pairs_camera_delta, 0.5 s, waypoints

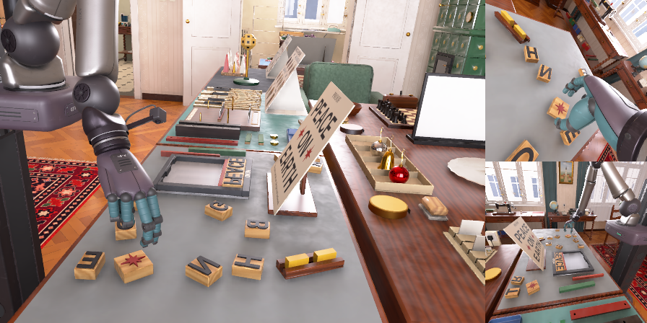R -177 114 674, -4 94 35, 62 30 -73, 59, tips 15 10 124, 24 83 125, 7 84 125, -10 40 66, -21 39 59. Base. Camera 434, 5 -93 -36

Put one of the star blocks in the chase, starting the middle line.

position x=-9 y=+26 z=-11 rotation rx=+0.8 ry=+2.1 rz=+1.6 thumb thumb_x=+0 thumb_y=+0 thumb_z=+0 index index_x=+0 index_y=+0 index_z=+0 middle middle_x=+0 middle_y=+0 middle_z=+0 ring ring_x=+0 ring_y=+0 ring_z=-1 little little_x=+0 little_y=+0 little_z=+0 | base forward=+0 left=+0 turn_left=+0.0
